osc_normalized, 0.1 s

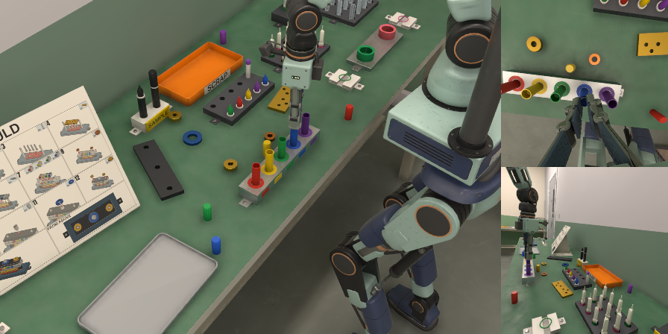R 292 239 113, 0 0 -100, 51 -86 0, 11. Base. Camera -388 1126 1051, 48 -52 -70, -73 -68 1

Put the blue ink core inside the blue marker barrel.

[-0.002, -0.002, -0.002, 0.000, 0.000, 0.000, 1.00, 0.000, 0.000, 0.000]
